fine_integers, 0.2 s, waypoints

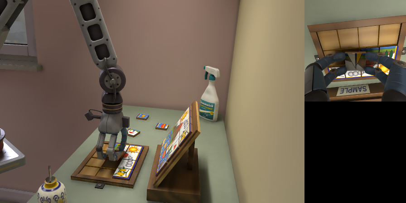R 621 -230 810, 0 0 -100, 87 50 0, 42, tips 18 -29 131, 18 30 131, -18 29 131, -18 -28 130. Base. Camera 142 -841 1242, 69 65 -31, 69 -72 4
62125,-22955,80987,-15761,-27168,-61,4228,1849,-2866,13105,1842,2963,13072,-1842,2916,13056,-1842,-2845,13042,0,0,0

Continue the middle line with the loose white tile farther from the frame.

61150,-23578,80558,-14935,-27623,-74,2760,1847,-2113,12773,1842,1863,12684,-1842,1917,12662,-1842,-1947,12744,4,-7,3
